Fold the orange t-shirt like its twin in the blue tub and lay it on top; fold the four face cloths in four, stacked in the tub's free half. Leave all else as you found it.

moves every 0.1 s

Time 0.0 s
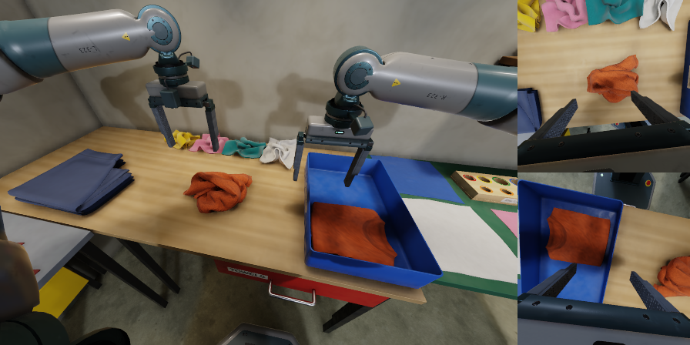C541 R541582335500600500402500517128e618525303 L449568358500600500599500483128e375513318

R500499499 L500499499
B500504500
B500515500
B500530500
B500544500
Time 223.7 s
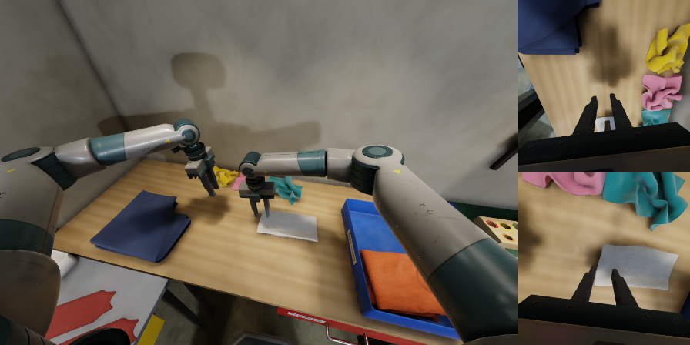C541 R501655359513599497598486483038e567565326 L453629369517598497518500598030e371563323

R501534499
R500528500
R500518499501500500497
R501509499501500500497
hold
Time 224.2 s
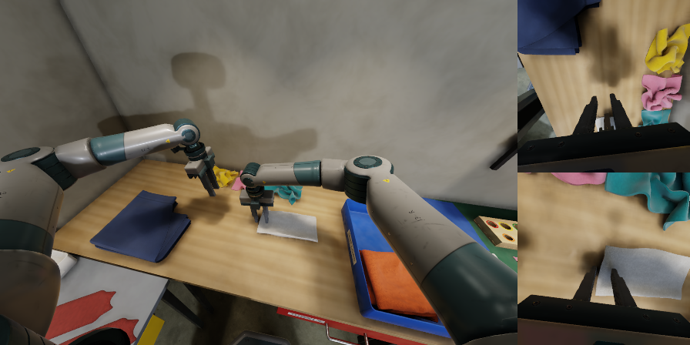C541 R501666359514599497598486483035e565572325 L453629369517598497518500598030e371563323

hold
R501499499
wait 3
R502499499500500500492
R503499498500500500483
R505499498
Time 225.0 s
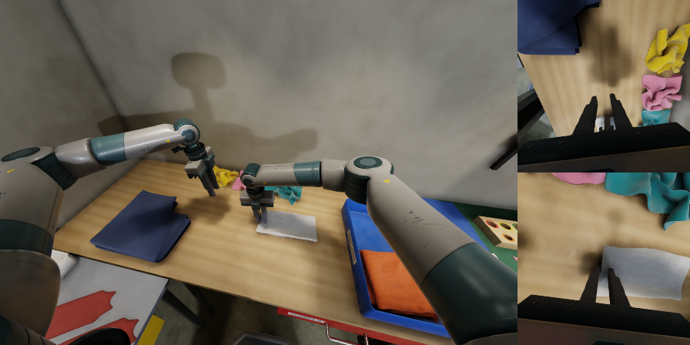C541 R502666359514599497598486483019e566572325 L453629369517598497518500598030e371563323

R506500498500500500491
R508500498
R508500498500500500495
R507500498500500500495
R506500498
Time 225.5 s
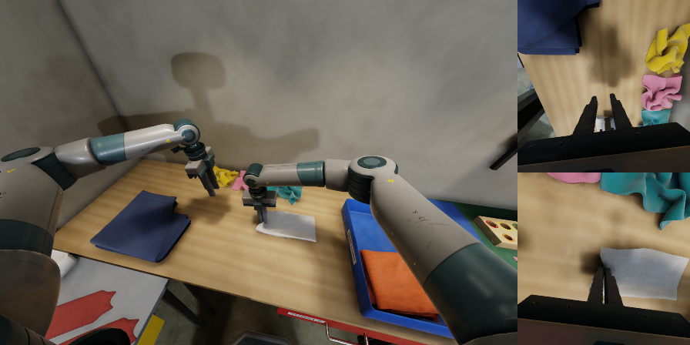C541 R504666358514599498598486483005e568571325 L453629369517598497518500598030e371563323

hold
hold
R502500498500500500490
hold
hold
R501500499
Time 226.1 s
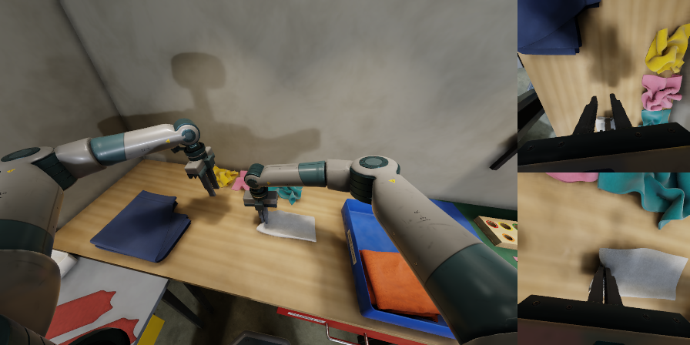C541 R505666358514599497598486483004e569571325 L453629369517598497518500598030e371563323

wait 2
R503494498500501502500
R505487498501501503500
R510476498501500504500
R513468497501500504500
R517464496500500504500
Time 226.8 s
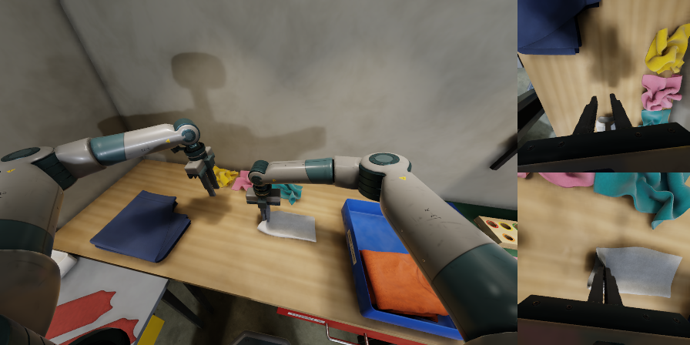C541 R507660358510599499598490483004e574568324 L453629369517598497518500598030e371563323

R519465495500500505500
R521469496501500506500
R522473496501500508500
R523477495501500510500
R526479495501500511500
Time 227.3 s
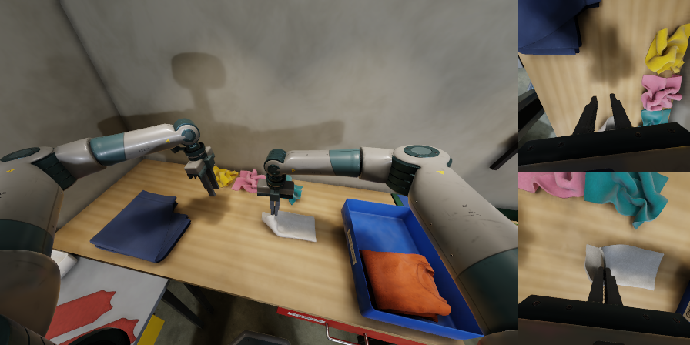C541 R515648356502600500599498483004e589562322 L453629369517598497518500598030e371563323

R528481494502500511500
R529484494502500511500
R529487494502500511500
R529491494501500511500
R528495494501500512500e544507474
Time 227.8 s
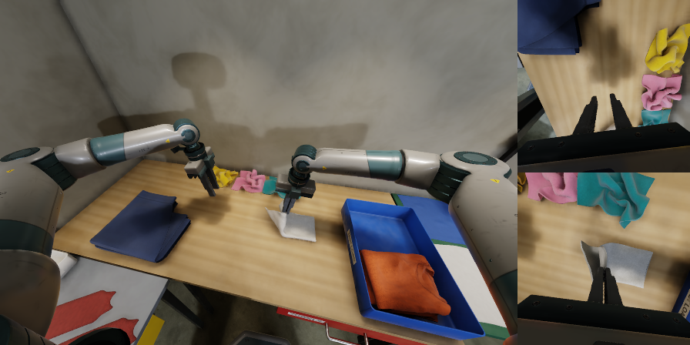C541 R526643354487599503598514483004e609561313 L453629369517598497518500598030e371563323

R528499494502500512500e543508472
R527503494502500512500
R527506494502500512500
R527509494502500512500
R526511495502500512500
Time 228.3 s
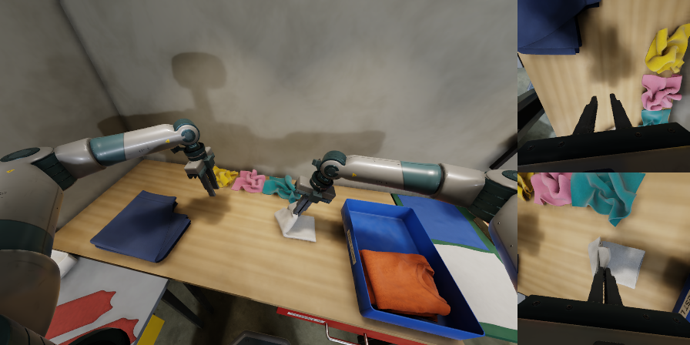C541 R536644353471596505594529484004e625565301 L453629369517598497518500598030e371563323

R525513495502500512500
R524514495502500512500
R523517495502500512500
R523520495502500511500
R523525495502501511500
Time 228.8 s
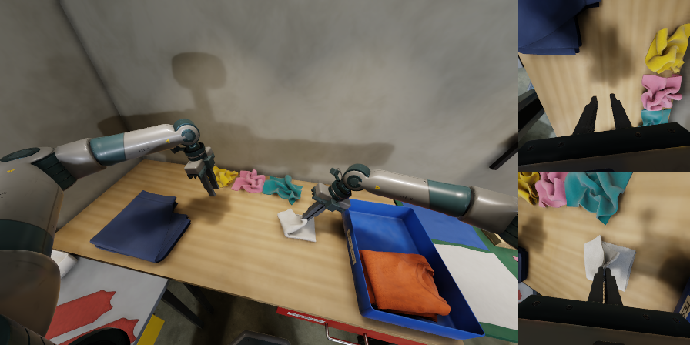C541 R546650351456590507588545485004e636573289 L453629370517598497518500598030e370563323

R522527496502501511500
R518525496502500511500
R513519497502500510500
R508512498502500507500
hold
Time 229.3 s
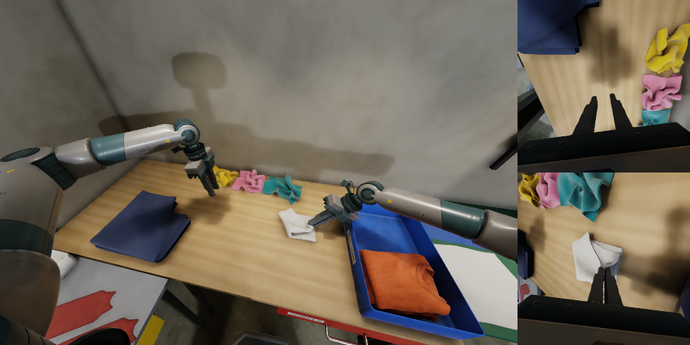C541 R552659350444582509581557486004e641581279 L453629370517598497518500598030e370563323

R501501499
hold
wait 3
R499499499
hold
hold
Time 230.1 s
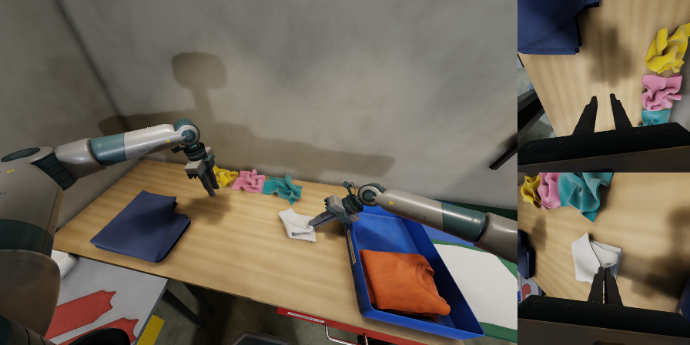C541 R552660350443582510581558486004e641582278 L453629370517598497518500598030e371563324

R496494500499500496500
R493488500498500492500
R485478502498500488500
R479471503498500487500e482473533
R473468503498500486500e476472538
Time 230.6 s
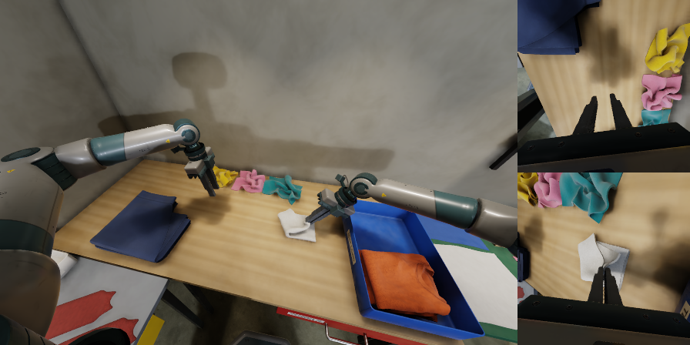C541 R548653351453588508587547485004e638577285 L453629370517598497518500598030e370563324

R472470503498500486500e472470540
R471474504498500486500e467473541
R470479504497500486500e461477542
R468483505497500485500
R467485505497500485500
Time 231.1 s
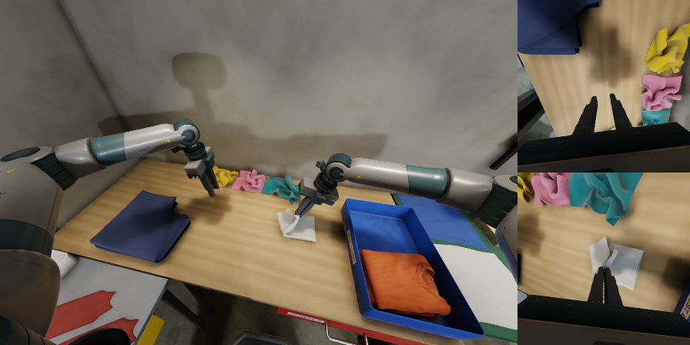C541 R536645353471596504594529483004e626566300 L453629370517598497518500598030e371563323

R466488505498500485500
R466492504498500485500
R466498504498500485500
R466504504498500485500
R466511505498500485500
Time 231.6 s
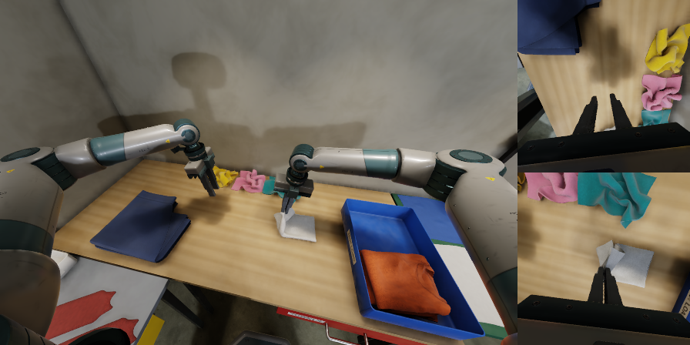C541 R522643355491600501598509483004e605560315 L453629369517598497518500598030e371563323

R467517504498500485500
R470521503498500485500
R473522503499500486500
R477524502499500487500
R480525502499500489500
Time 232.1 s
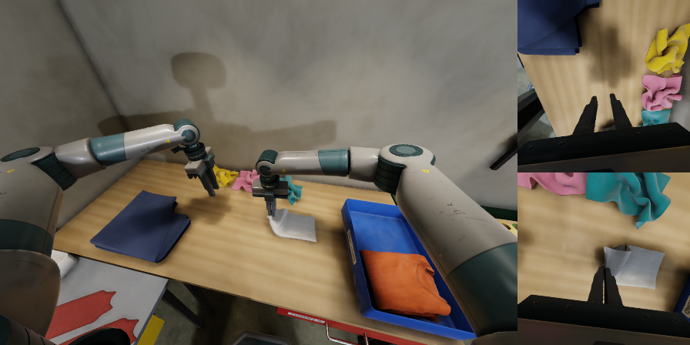C541 R511652357511599497598489483004e581562324 L453629369517598497518500598030e371563323

R483527502499500490500
R485527502499500491500
R487524501499499491500
R489517501499499491510
R490508501500500493508
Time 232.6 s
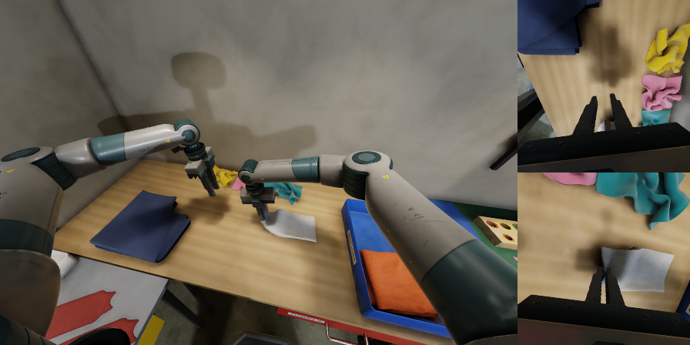C541 R505662358523597495596476484014e564568326 L453629369517598497518500598030e371563323

R491502500500500496515
R492496500
R494492500500500501518
R497487500501500505500
R500482499502500510506
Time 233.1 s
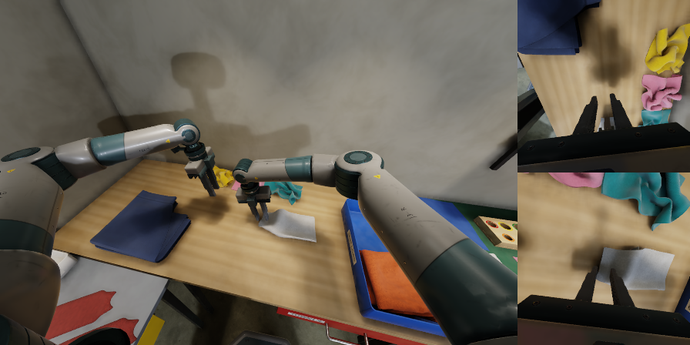C541 R502660358523597495596476483036e559568326 L453629369517598497518500598030e371563323

R504477498503500513500
R506474498503500515506
R506475498503500516500e545489496
R504479498502500515500
R502486498501500511500
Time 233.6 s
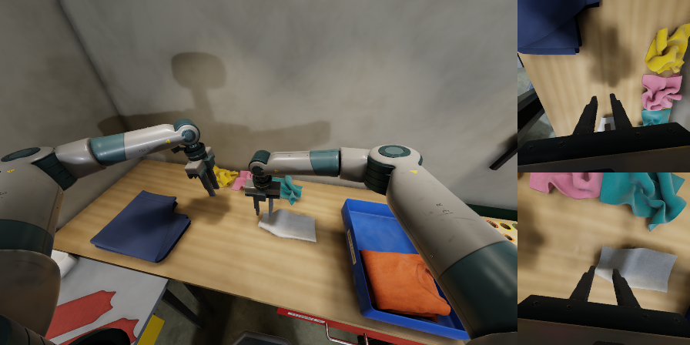C541 R503651358503600500598497483042e575564325 L453629369517598497518500598030e371563323

hold
R501496499500500503500
hold
R501499499
hold
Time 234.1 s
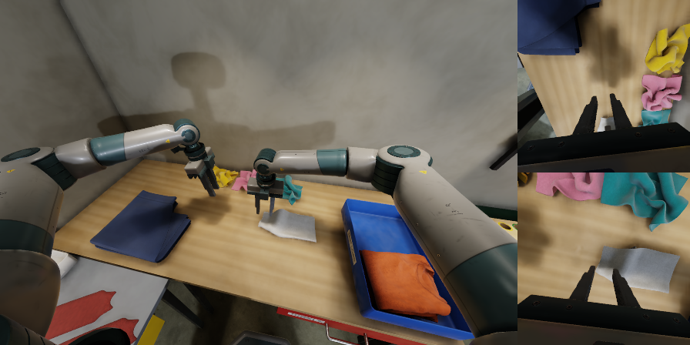C541 R504650358500600500598500483042e580563324 L453629369517598497518500598030e371563323

hold
hold
R501500499
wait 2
R504499499501493500500 L502499499
R507498499501487501497 L503499499
R512497499501481501500 L506500499
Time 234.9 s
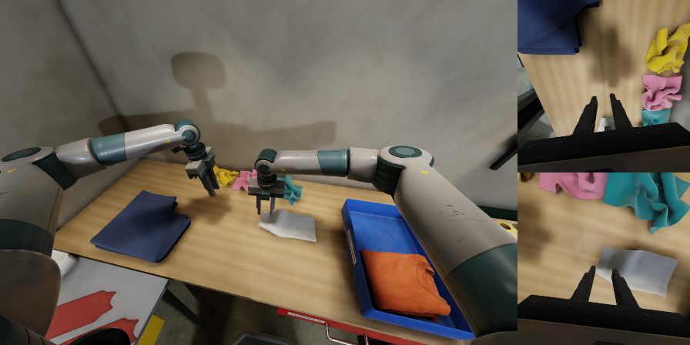C541 R505650358499600500600501491039e581563324 L453629369517598497518500598030e371563323

R518496500501479501500 L509501499500500501500
R524495501501479501500 L512503499
R529495501501479502500 L515504499
R533494501501478502500 L517505499501500501500
R537494501501478502497 L519505500
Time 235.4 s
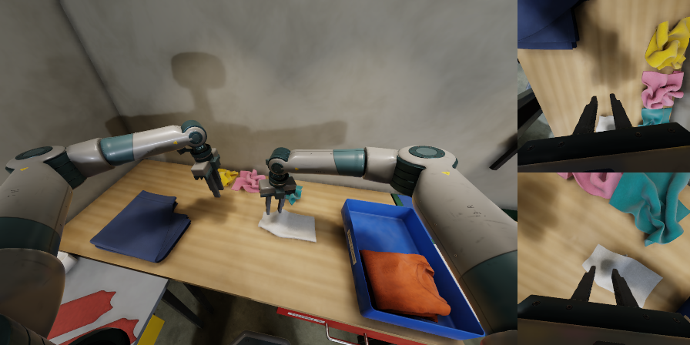C541 R515649359497600501598503520038e590562321 L458631370516599497518500598030e374564326

R540493501501478501500 L521506500
R542494501501479501500 L523506500500500501500
R542494502501479501500 L524507500
R542494501501479501500 L526508499500500501500
R540495502501478501500 L526509500
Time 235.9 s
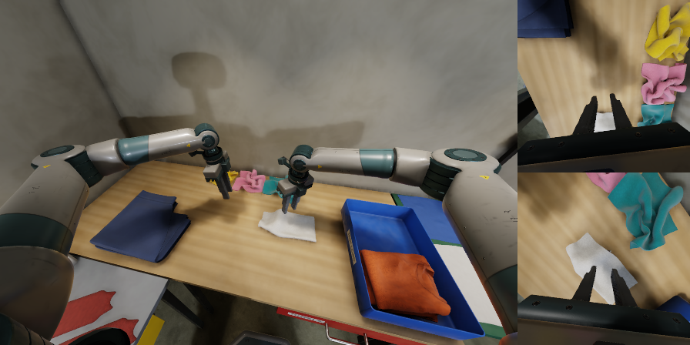C541 R531647360495600502588504548036e604560316 L467634370515599497518500598030e381566330

R538495501501478501497 L527509500
R535496501501478502500 L527509500501500501500
R532497501501479502500 L527510499
R529499501501479502500 L530511499500500501500
R527502501500479501500 L533513499499500501500
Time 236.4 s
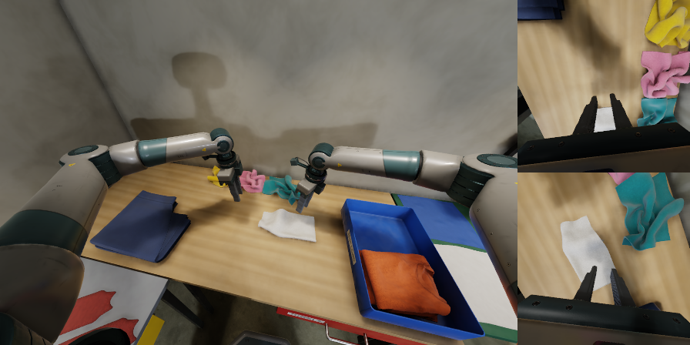C541 R544646361492600501569505572033e614559310 L478638370514599497518500598030e390569335

R526505501500478501500 L539515499499500501500e539507517
R526508501500478501500e513502491 L544518499499500502500
R525511501501478502500 L548520499499500502500
R524513501501478502500 L549522499
R521515501501478502500 L547524498499500501500
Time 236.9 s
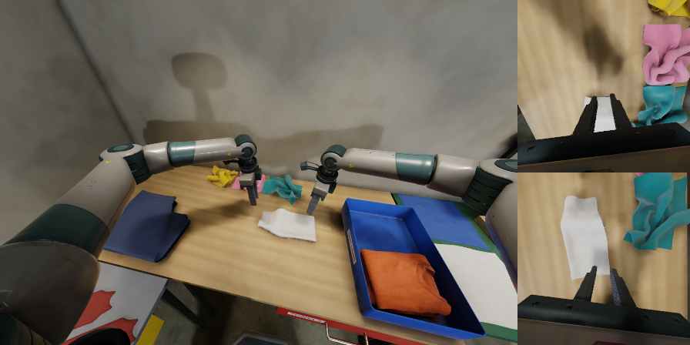C541 R554649361490599499544505590033e620560306 L495646370511599495518503598030e407572341

R518517500500478502500 L542525499499500501500
R514518500500479501500 L533527499499500501500
R510519500500480501500 L523527499499500501500
R505523499501485501500 L513530498499500501500
R501527499 L506532498
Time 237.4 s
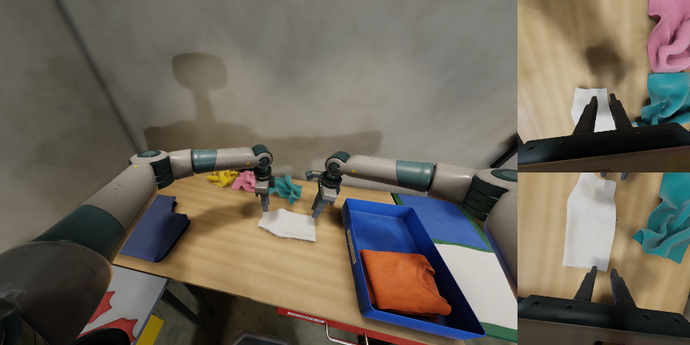C541 R558657362488599496519506598033e621565304 L506657370509599493517506598030e421578343

R500527499 L502531499
R499525499 L500526500
R500517499 L499517499
hold
L500502499
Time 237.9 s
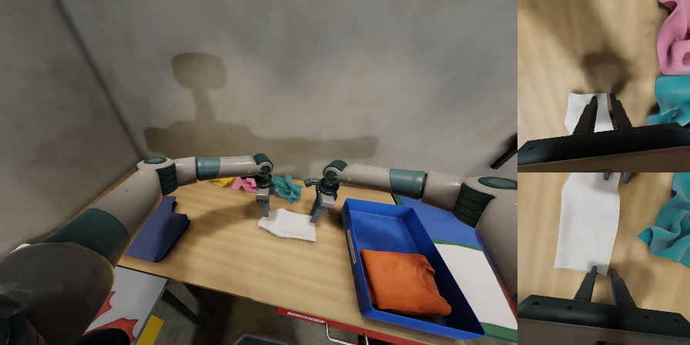C541 R558665362488599497517505598033e620570304 L507665370509599493518506598030e423583342

hold
hold
hold
hold
R499499499 L498499499
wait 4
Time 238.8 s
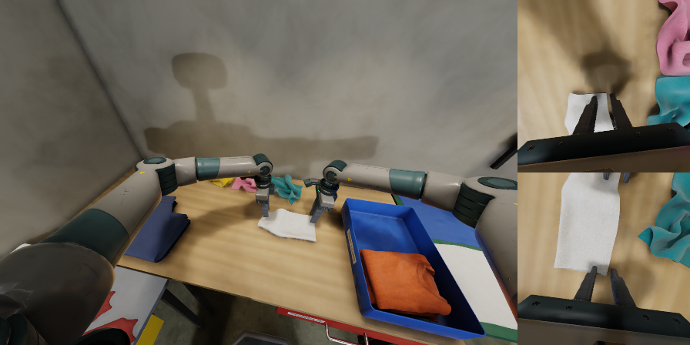C541 R558665362488599497517505598033e620570304 L507666370509599493517505598030e422583342

R499499498500500500488 L499500498500500500491
R499499496500500500478 L499500496500500500481
R498499494 L498500494
R498499492500500500495 L498499492500500500494
R498499492500500500494 L498499492500500500494
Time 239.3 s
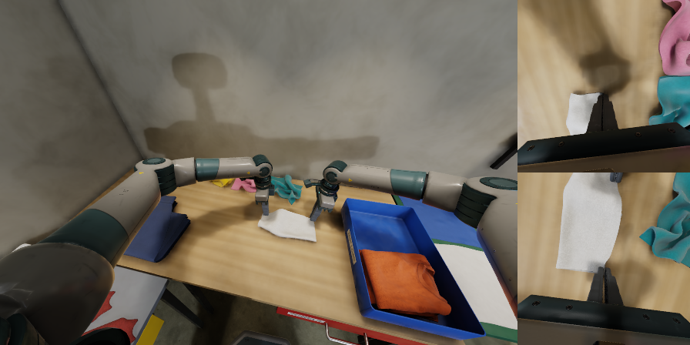C541 R558665360488599497517505598005e621570304 L506666368509599493517505598000e422584342

R498500492 L499499493
L499500495
hold
R499501498
hold
hold
